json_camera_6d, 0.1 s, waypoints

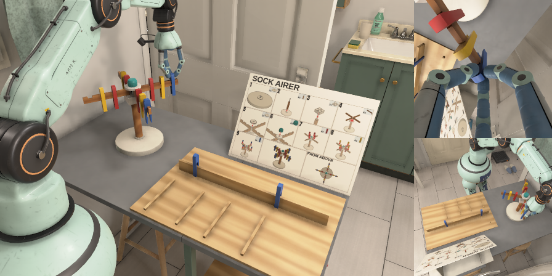R -130 -235 1207, 6 87 49, 53 -44 72, 10, tips 0 -15 147, 9 5 145, -12 8 148. Base. Camera 1540, 0 -83 -55
{"arm": {"position": [-0.130, -0.235, 1.207], "rotation": [-0.845, -0.222, 0.486, 0.532, -0.444, 0.722], "gripper": 0.010, "thumb": [0.000, -0.015, 0.147], "index": [0.009, 0.005, 0.145], "middle": [-0.012, 0.008, 0.148]}, "base": [0.000, 0.000, 0.000]}

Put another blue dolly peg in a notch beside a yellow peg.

{"arm": {"position": [-0.131, -0.251, 1.196], "rotation": [-0.846, -0.226, 0.483, 0.531, -0.439, 0.724], "gripper": 0.025, "thumb": [0.000, -0.024, 0.146], "index": [0.018, 0.010, 0.146], "middle": [-0.020, 0.012, 0.147]}, "base": [0.000, 0.000, 0.000]}
